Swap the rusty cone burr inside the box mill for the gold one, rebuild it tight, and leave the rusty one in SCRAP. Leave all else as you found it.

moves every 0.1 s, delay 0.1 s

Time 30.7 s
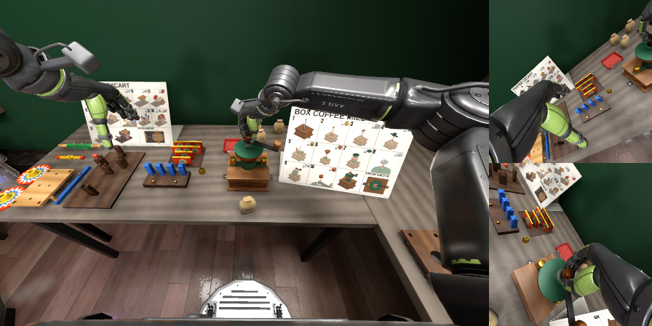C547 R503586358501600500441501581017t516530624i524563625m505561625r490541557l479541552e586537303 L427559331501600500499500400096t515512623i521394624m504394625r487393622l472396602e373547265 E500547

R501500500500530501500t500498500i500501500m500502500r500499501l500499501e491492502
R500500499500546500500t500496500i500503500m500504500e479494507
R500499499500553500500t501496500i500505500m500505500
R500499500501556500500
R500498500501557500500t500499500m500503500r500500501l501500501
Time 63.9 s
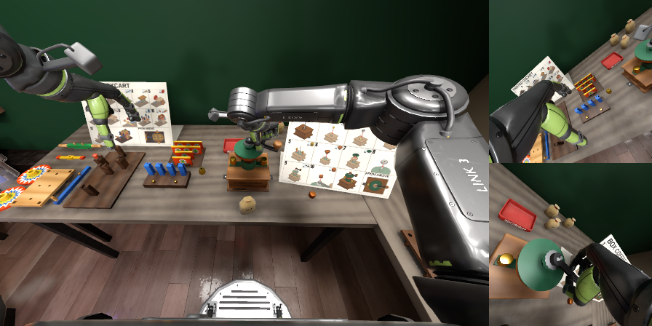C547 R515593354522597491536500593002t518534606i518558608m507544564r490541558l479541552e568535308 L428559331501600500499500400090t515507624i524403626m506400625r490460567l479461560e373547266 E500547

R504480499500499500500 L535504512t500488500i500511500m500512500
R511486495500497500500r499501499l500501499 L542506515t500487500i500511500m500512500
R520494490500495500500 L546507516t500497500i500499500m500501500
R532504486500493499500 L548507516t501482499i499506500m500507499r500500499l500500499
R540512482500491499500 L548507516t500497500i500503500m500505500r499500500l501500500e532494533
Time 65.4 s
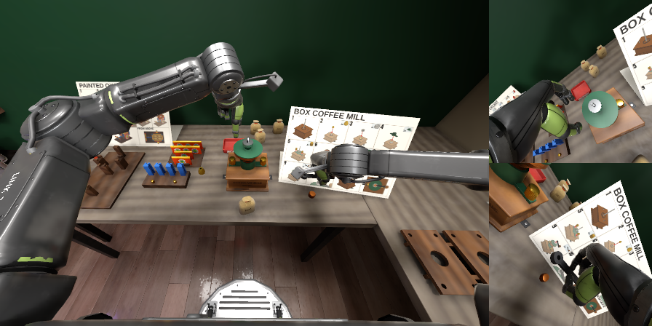C547 R567615333529596503490499599003t518534606i518558608m507545562r489542556l478542551e624549270 L498578357500600500499500400048t515485624i524422626m506422625r490460566l479461560e427547310 E500547

R535532483500489498500 L509519503
R533533484500490499500 L501515501
R528531486500491499500 L498508499
R521528490500492499500
R512522494501495499500
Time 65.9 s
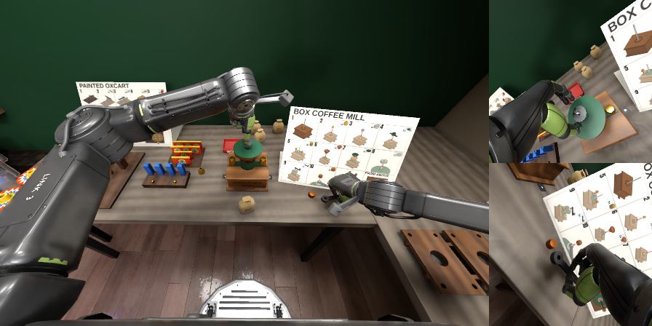C547 R583631326530595508472500596003t518534606i518558608m507545562r489542556l478542551e631555253 L502586359500600500499500400048t515485624i524422626m506422625r490460566l479461560e428550311 E500547

R504517497500498500500
R500513499500499500500t500516492i504483489r500501500
R499511500e499507502
R498507499
R499503499t500512494i503487492
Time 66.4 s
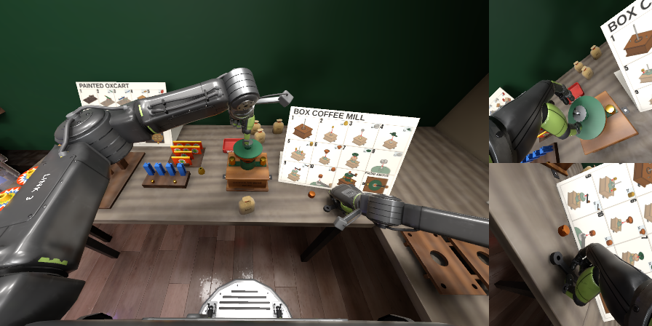C547 R587641325530595510467500594003t518534606i518558608m507545562r490543556l478542551e631558251 L502586359500600500499500400048t515485624i524422626m506422625r490460566l479461560e428550311 E500547

R499503498t500505498i501495498
R499504498t500499500i500501501
Rt500497500i499504500
Rt500495500i499506500
Rt499489501i498513500m500499505r500498503l501498503
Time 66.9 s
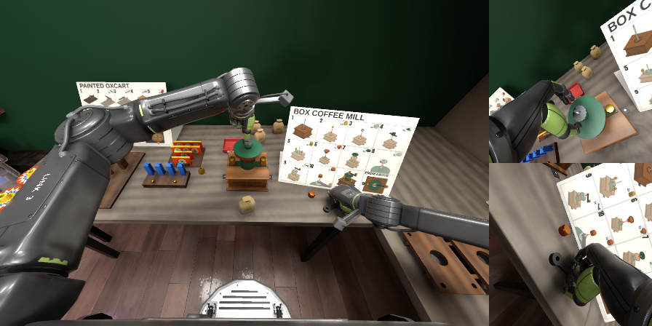C547 R587642325530595511467499594004t518532606i518558607m507545562r490543556l478542551e631559252 L502585359500600500499500400048t515485624i524422626m506422625r490460566l479461560e429550311 E500547

R499502498t499489502i498513501m500499506r500499503l501497504
R500497498t499490501i498512502m500501507r500498506l500499504
R500492498i499508502m500500506r500500504l500499502
R500485499t500502499i500499500m500500506r500499506l501499505
R499481499t501511498i502489497m500499501r500500502l501499502
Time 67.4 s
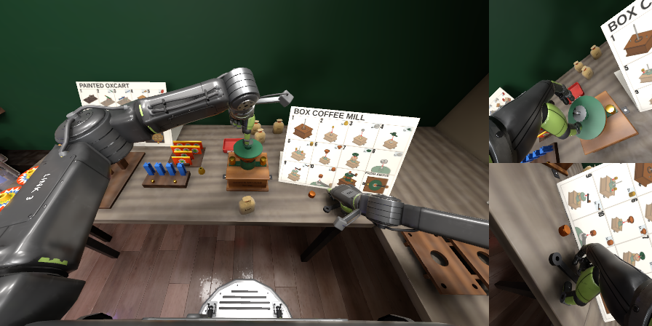C547 R587641325530595510467500594024t516520607i516574608m507544570r490541562l478540555e631558251 L502586359500600500499500400048t515485624i524422626m506422625r490460566l479461560e429550311 E500547

R499482499t501504500i501495500m500500502r500499503l501500503
R498487499t501504499i501497499m499500500r500500501
R499493499t501508498i501493498m500500498r500500498l500501499
Rt500497500i500499500m500500501r500500501l500500501
Rt500497502i499503502
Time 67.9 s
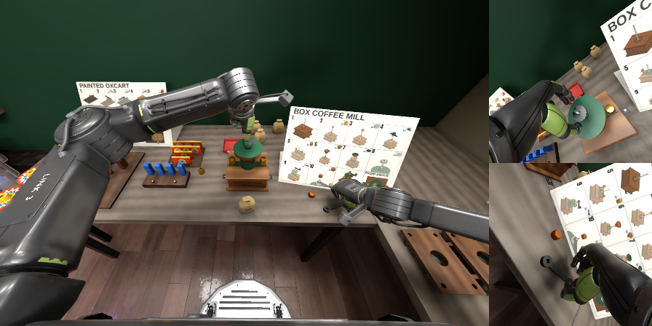C547 R587634325530595510467500594011t517529605i518565606m506544573r490540565l479539559e632557248 L502585359500600500499500400048t515485624i524422626m506422625r490460566l479461560e428550311 E500547

hold
L499499499
Rt500499500
R498498500 L498499499
R497498500 L497499499
hold
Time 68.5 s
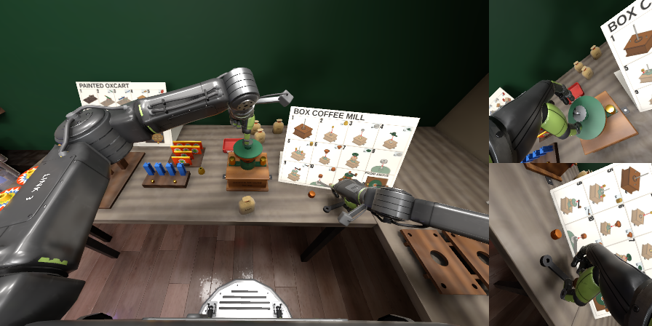C547 R587634325530595510467500594016t517525607i517568608m506544574r490540566l479539560e632557248 L502585359500600500499500400048t515485624i524422626m506422625r490460566l479461560e428550311 E500547

hold
hold
L501504498
R499499499 L504509497
L503511497
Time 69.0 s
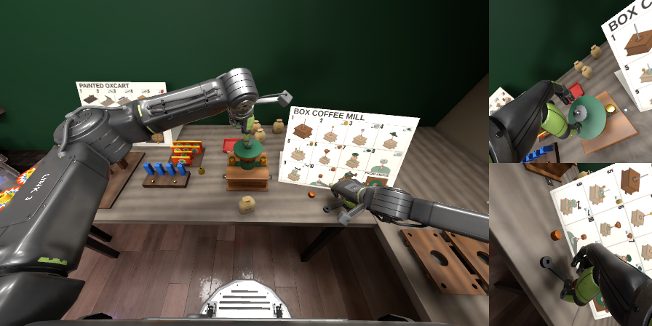C547 R586634325530595510467500594016t518525607i517568608m506544574r490540566l479539560e632557248 L502586359500600500499500400048t515485624i524422626m506422625r490460566l479461560e428551311 E500547

L501510498t500494500i500507500m500505501
L500506499t500488500i500513500m500511501
L499502499t500488500i500512500m500512500
L499500499t500497499i500502499m500502499r500500499
Lt500493498i499503498m500501498r500500498l500500498
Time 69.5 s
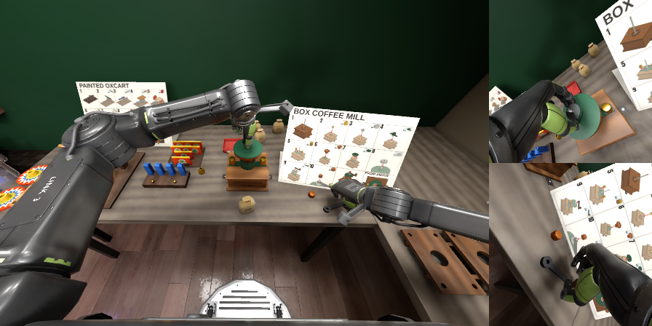C547 R586634325530595510467500594016t518525607i517568608m506544574r490540566l479539560e632557248 L503591358500600500499500400031t515477625i524431626m506430626r490460566l479461560e429553311 E500547

Lt501486496i499506497m500504497r500500497l500500497
Lt501484496i499508498m500507498r500500497
Li499509498m500507498r500500497l501500497
Lr500500497
Lr500500497l501499498
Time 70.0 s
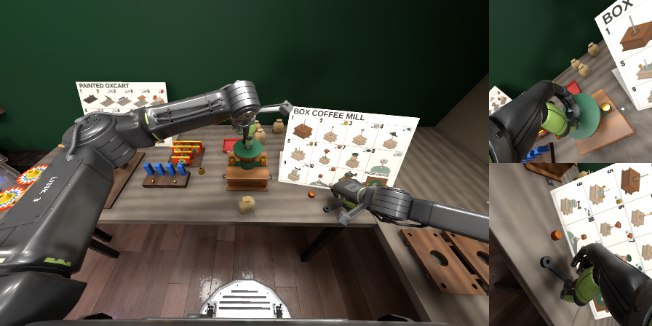C547 R586634325530595510467500594016t518525607i517568608m506544574r490540566l479539560e632557248 L503591358500600500499500400029t516475624i524431625m506430625r490460563l479461556e429554311 E500547

Lt501485496r500500497l500500498
L498498499
L499492499r500499497l500500498
L499485499e502490500
L499481499500500500500e502488500
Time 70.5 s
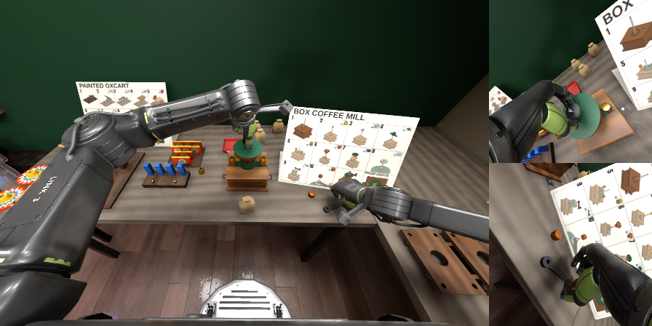C547 R586634325530595510467500594016t518525607i517568608m506544574r490540566l479539560e632557248 L503590358500600500499500400029t516475624i524431625m506431625r490460559l479461553e429553311 E500547

L499480499r499499499l500499499e503489500
L497479499500501500500e500488499
L494481498500502500500
L484488495500503500500t500485496r500499499l500499499
L473497492500504500500
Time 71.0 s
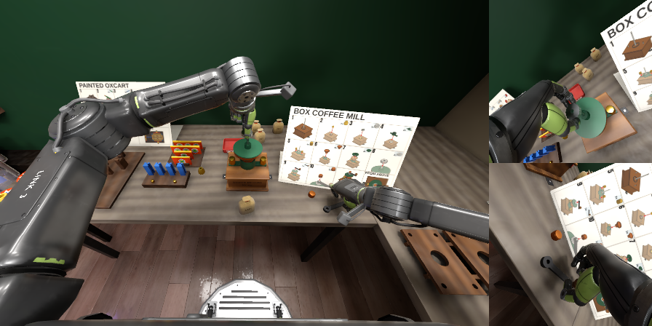C547 R586633325530595510467500594016t518525607i517568608m506544574r490540566l479539560e632557248 L502580358500600500498500400029t516475624i524431625m506431625r490459557l478460552e428547310 E500547

L463510490500505500500
L459520489500506500500
L459528489500506500500
L460532489499507500500
L463535490499507500500e460517476
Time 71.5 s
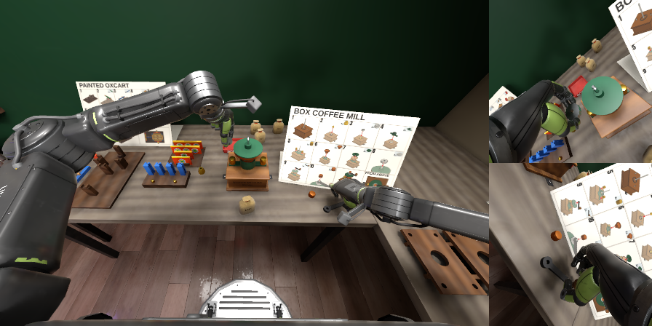C547 R586633325530595510467500594016t518525607i517568608m506544574r490540566l479539560e632557248 L484587354500600500488500401029t515475624i524431625m506430625r490458556l478459551e409553304 E500547

L466538491500507500500
L469541492500507500500
L472543492500507500500
L477545493500507500500
L482546495500506500500
